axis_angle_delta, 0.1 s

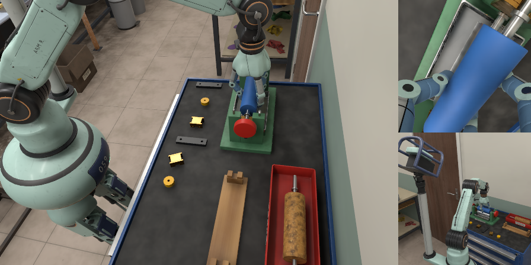R 588 84 1051, 0 0 -100, 98 -18 0, 45, tips 0 -22 149, 25 24 151, -24 25 151. Base. Camera 542 -523 1572, -13 67 -74, 99 6 -12

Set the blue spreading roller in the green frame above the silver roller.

position: 0.1 -0.1 0.0; rotation: -0.91 -0.24 -0.35 0.1; gripper: 3.1; thumb: 0.0 0.0 0.0; index: -0.3 -0.4 0.0; middle: 0.4 -0.4 0.0
base: 0.0 0.0 0.0
